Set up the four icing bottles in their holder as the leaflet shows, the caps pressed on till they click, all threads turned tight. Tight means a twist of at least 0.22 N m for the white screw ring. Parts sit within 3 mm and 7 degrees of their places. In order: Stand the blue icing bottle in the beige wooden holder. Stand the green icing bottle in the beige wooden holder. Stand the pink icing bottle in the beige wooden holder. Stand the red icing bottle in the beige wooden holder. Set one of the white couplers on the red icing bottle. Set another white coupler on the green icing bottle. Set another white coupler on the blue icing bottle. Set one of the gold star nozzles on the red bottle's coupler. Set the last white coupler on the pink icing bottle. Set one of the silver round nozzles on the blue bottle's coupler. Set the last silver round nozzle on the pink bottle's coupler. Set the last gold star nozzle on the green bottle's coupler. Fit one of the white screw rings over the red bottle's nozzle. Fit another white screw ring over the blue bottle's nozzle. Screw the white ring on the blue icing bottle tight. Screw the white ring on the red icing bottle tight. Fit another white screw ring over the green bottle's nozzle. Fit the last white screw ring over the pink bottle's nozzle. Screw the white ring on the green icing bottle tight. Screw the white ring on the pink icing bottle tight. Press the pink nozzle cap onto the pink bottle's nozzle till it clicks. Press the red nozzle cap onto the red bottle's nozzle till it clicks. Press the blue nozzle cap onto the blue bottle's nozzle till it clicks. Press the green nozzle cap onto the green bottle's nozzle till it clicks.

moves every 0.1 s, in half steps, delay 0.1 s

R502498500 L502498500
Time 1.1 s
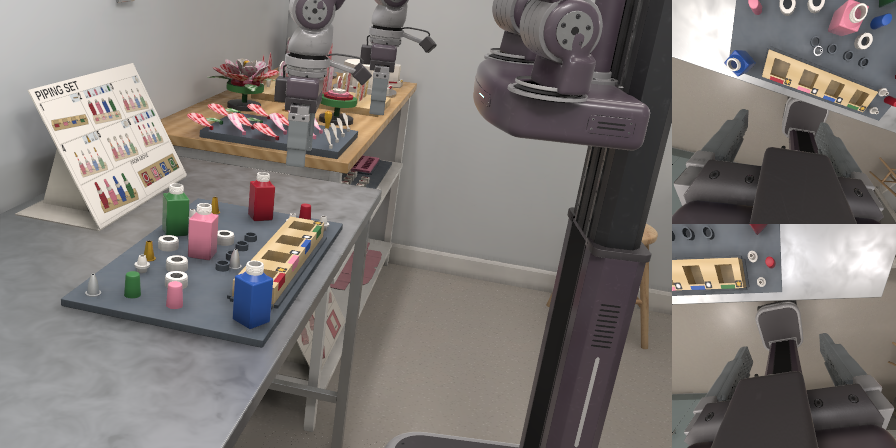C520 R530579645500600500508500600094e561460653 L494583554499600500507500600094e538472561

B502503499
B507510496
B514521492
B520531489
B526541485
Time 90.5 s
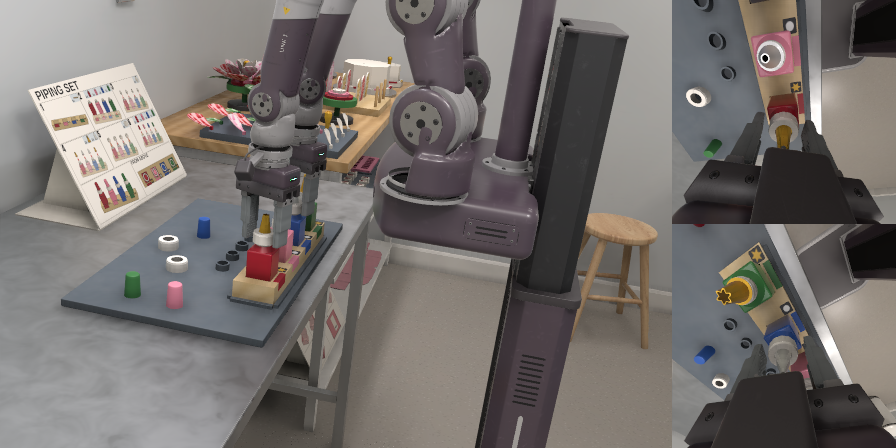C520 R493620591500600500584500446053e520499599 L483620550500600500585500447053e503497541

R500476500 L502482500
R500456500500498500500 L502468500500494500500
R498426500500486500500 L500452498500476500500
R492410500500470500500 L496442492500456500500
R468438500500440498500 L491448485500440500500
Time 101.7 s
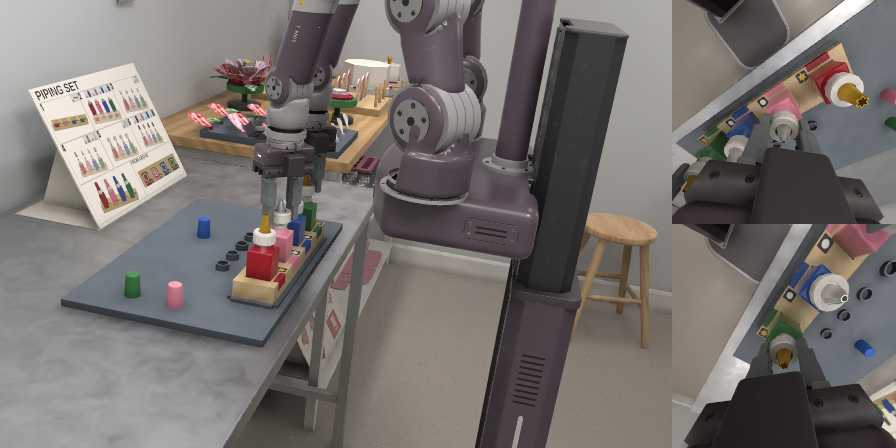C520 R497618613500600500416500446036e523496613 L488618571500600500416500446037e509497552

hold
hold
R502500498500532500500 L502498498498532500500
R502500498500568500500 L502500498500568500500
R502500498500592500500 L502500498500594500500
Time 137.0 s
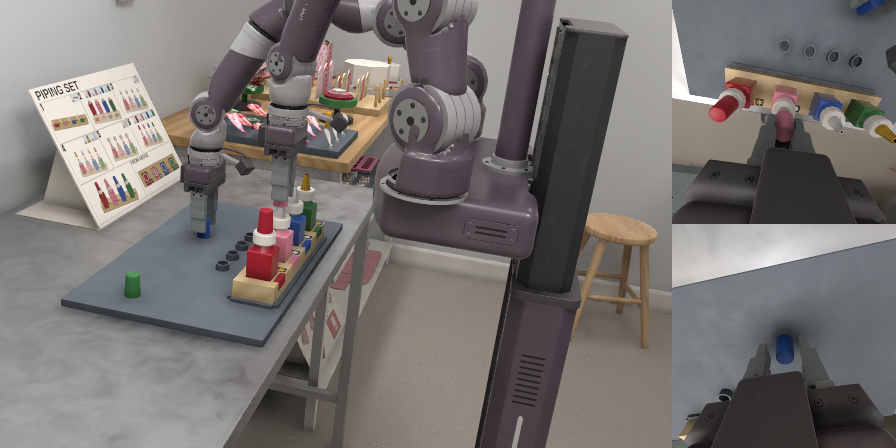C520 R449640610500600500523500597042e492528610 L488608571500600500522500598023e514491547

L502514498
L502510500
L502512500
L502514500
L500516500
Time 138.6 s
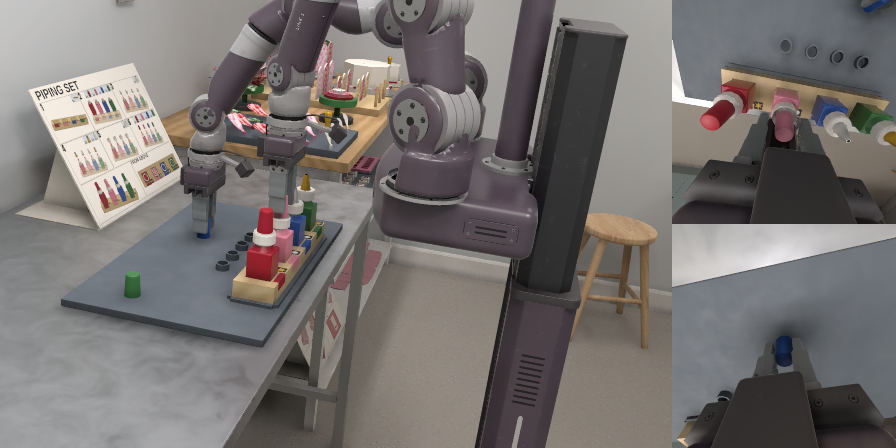C520 R449640610500600500523500597024e492529610 L488612571500600500522500598042e512493549

R508466496 L500454498
R523448491 L490428493
R537436486 L477420485
R553436479 L446466467
R566438472 L415524451500500500500
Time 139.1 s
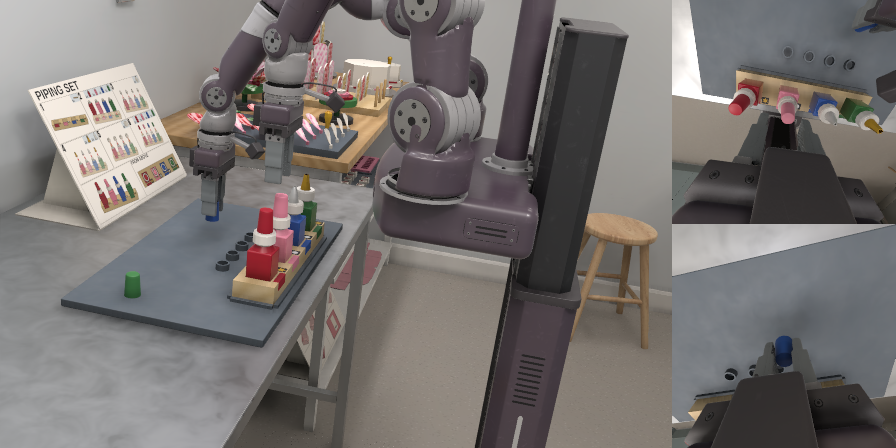C520 R454629608499600500523500597024e497519610 L484597569500600500522500597042e519487542

R572440470 L395560442
R572442470 L395570440
R576442470 L399572440
R580440469 L401570440
R578440470 L401570440
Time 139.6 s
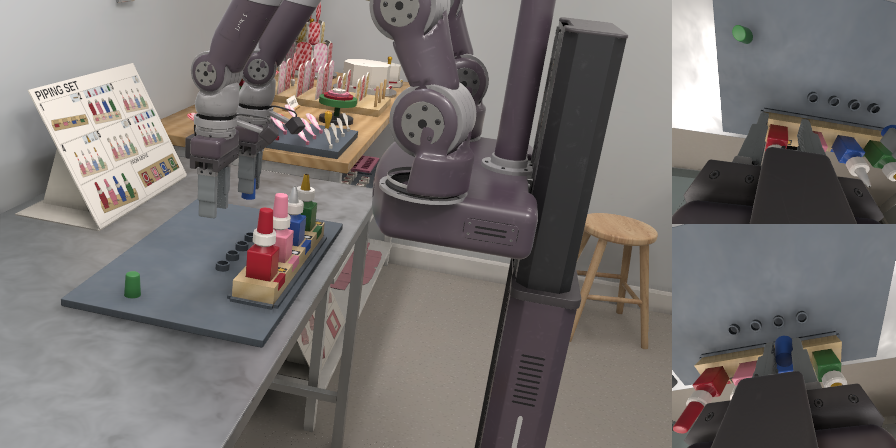C520 R473613600499600500523500597024e512501606 L458613554501600500522500598042e498497540

R576444470 L399570440
R568452474 L409564447
R559462477 L422554455
R547482483 L444540467
R533498488 L463526478
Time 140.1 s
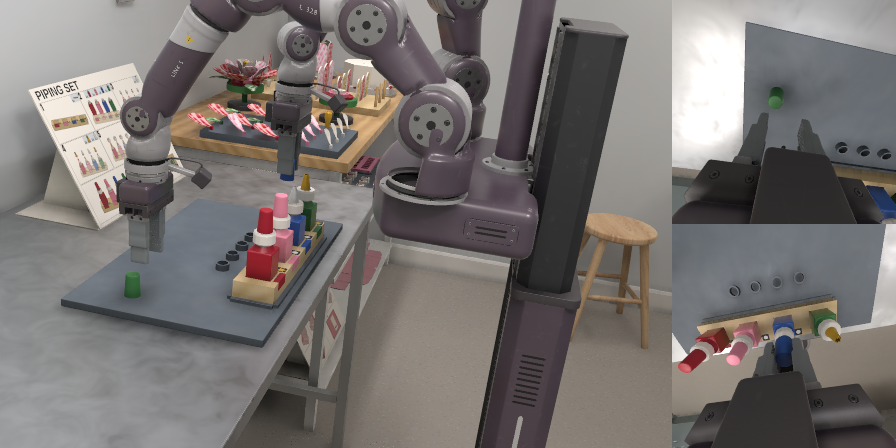C520 R490601593499600500523500597024e530489604 L435629540501600500522500598042e478516533

R516504495e496496494 L483512489
R508502498 L494504496
hold
hold
R500504502 L504516500
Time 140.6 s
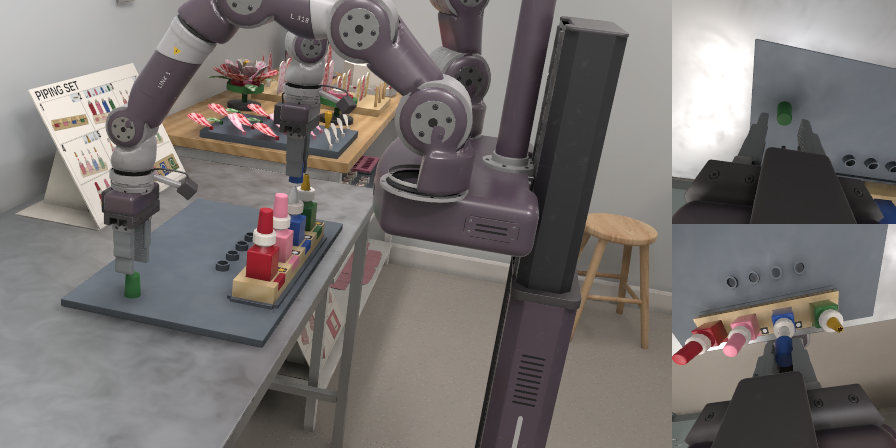C520 R493602592500600500523500597024e531488603 L431631538500600500522500598042e475520532

R500510502 L504532500
R500520500 L502540502
R502528500 L500534502
R502532500 L504524500
R502530500 L502510500502500500471
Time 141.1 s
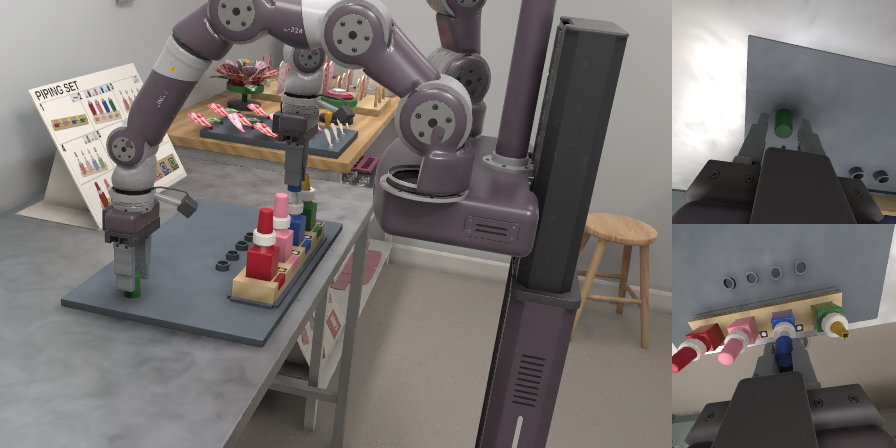C520 R492607592501600500523500597024e528490602 L431639538500600500522500598042e473526532

R502522500500500502500
R502514500
R504512502
R502512502
R502514502
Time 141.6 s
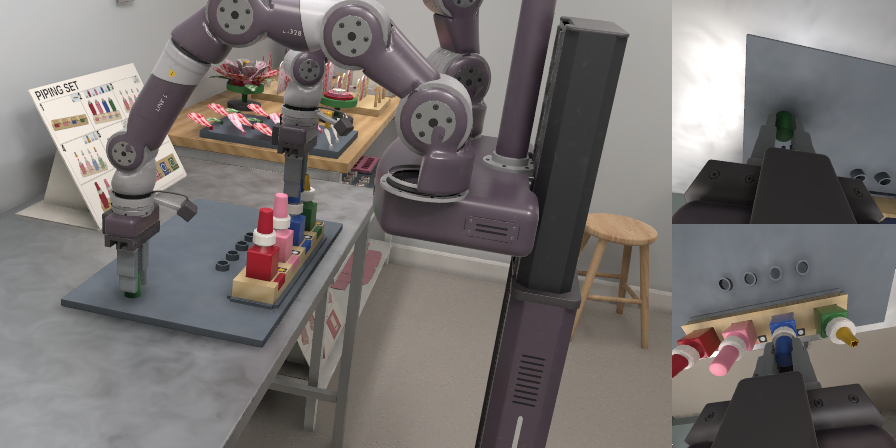C520 R492612592500600500523500597024e524493601 L431640538500600500522500598023e472527532

R502518502
hold
hold
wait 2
R504508502
R504500502500500500518
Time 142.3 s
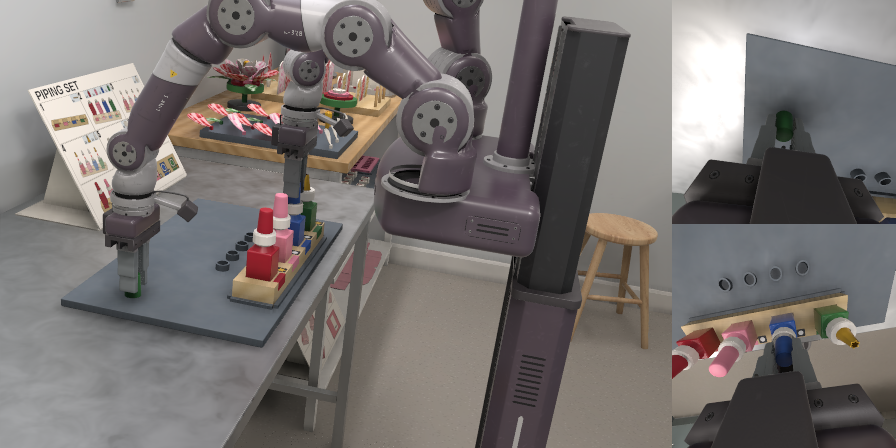C520 R492612592500600500523500597024e523493601 L431640538500600500522500598023e472527532

R504498502
R502496500 L502496500498500502500
R504494500
R504492500 L504494502
R502482500 L504476504
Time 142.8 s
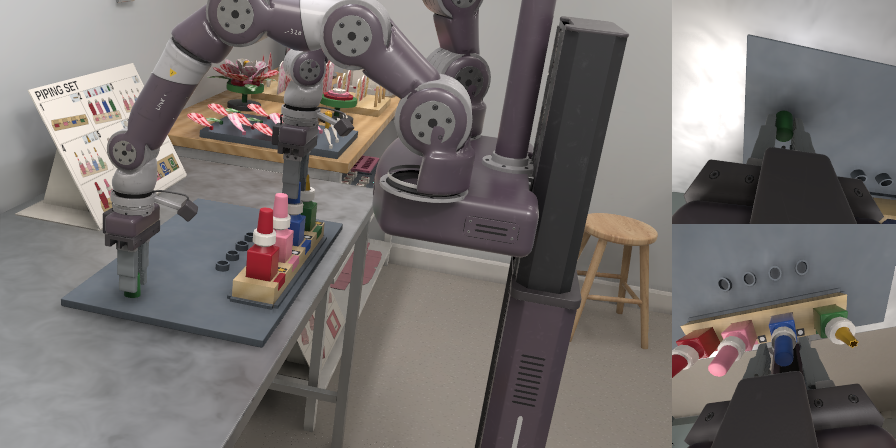C520 R492612592500600500523500597042e524493601 L431640538500600500522501598023e472527532

R502470500 L509456511
R502450502 L528440528
R503434510 L547432551
R506436532 L566440572
R509448557 L579450587
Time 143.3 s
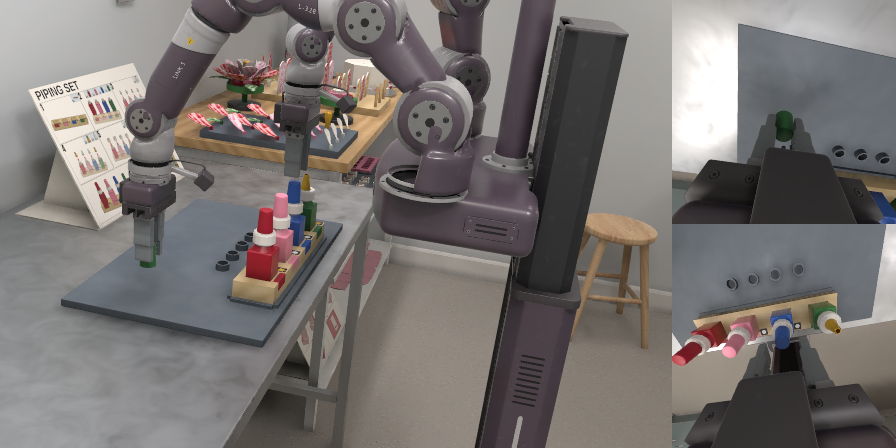C520 R493600593499600500523500597042e531487603 L438627546499600499522501598023e478516535

R510472577 L585456591
R509494587 L587456591
R511504591 L587456591
R511506591 L587456593
R511506591 L587458593
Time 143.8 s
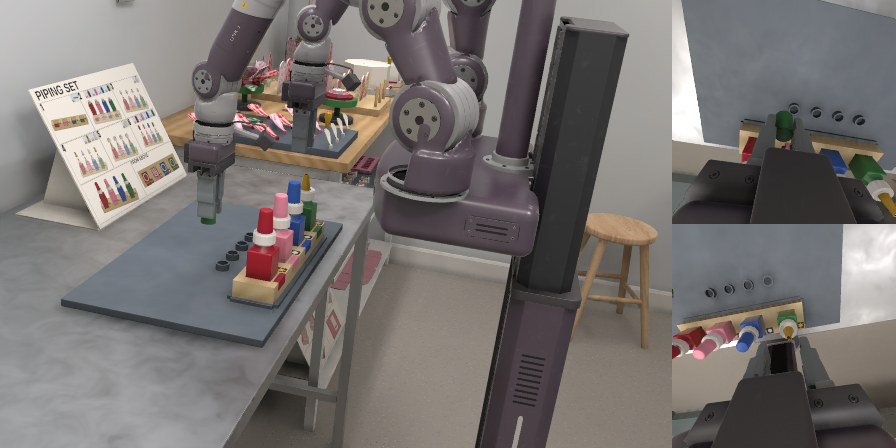C520 R495595614500600499523501597042e538484613 L459616570499600499522501598023e494503548

R511508591 L587458591
R511508593 L587456591
R511508591 L585456591
R511506591 L585456593
R513506589 L585458591
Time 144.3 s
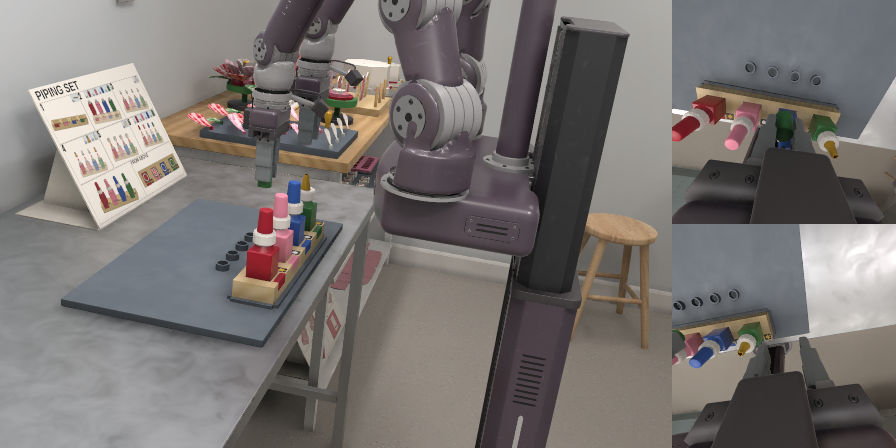C520 R497597638500600499523501597042e536485622 L481604594499600499522501598023e510496558

R511506581 L579470583
R510506569 L566484568
R507504550 L545504547
R504502532 L527518526
R501500516 L512516509
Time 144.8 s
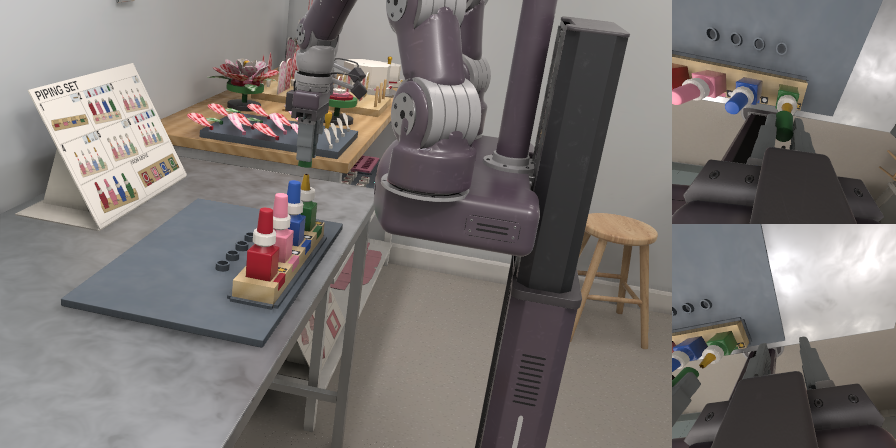C520 R499599656500600499523501597042e535487632 L497600612500600500522501598023e520496566

L504506500
hold
hold
hold
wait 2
R502498496 L500498496
